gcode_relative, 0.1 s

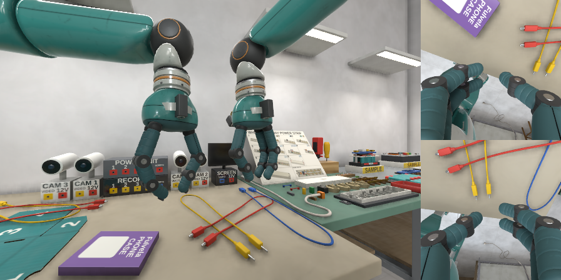R 483 -46 996, -4 -7 -100, 60 -80 3, 21, tips 0 -20 146, 12 19 147, -12 19 147. L 406 97 989, -9 -3 -100, 68 -73 -4, 21, tips 0 20 146, 12 -18 147, -12 -18 147. Base. Head 7 0. Camera 194 11 1060, 99 12 0, 12 -99 0

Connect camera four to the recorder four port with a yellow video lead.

T1 G91 G1 X0.0 Y0.2 Z-15.9 A0.0 B0.0 C0.0 S21.1
T2 G91 G1 X0.0 Y0.0 Z0.0 A0.0 B0.0 C0.0 S21.2
